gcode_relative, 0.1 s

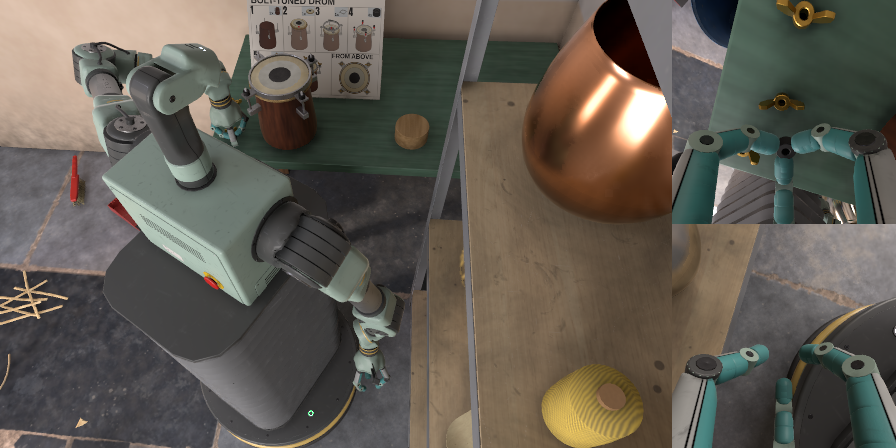R 88 -314 333, -34 -25 -91, -28 95 -15, 36, tips 0 -26 146, 22 13 147, -22 13 147. L 384 374 776, 0 0 -100, 99 -14 0, 13, tips 0 16 132, 12 -7 132, -12 -7 132. Base. Camera -224 -478 1839, 42 33 -85, 56 -83 -4

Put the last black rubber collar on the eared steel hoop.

T1 G91 G1 X0.0 Y0.0 Z0.0 A0.0 B0.0 C0.0 S35.8
T2 G91 G1 X0.1 Y0.2 Z12.9 A0.0 B0.0 C-1.0 S0.0
